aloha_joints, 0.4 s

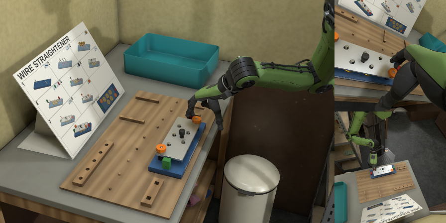R joints -17 33 133 -92 60, 359 -323 91, 0 0 -100, 72 -69 -1, 96, tips 15 -11 123, 23 105 124, 6 99 127, -10 40 66. Torso joints 757. Base. Camera 569 703 808, -8 -83 -55, -100 8 2
[-0.303, 0.575, 2.314, -1.605, 1.055, 1.00, 0.015, -0.011, 0.123, 0.023, 0.105, 0.124, 0.006, 0.099, 0.127, -0.010, 0.040, 0.066, 0.757, 0.000, 0.000, 0.000]

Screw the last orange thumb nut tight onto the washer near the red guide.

[-0.285, 0.578, 2.292, -1.602, 0.972, 0.78, 0.015, 0.005, 0.124, 0.023, 0.091, 0.126, 0.006, 0.093, 0.125, -0.010, 0.040, 0.066, 0.757, 0.000, 0.000, 0.000]
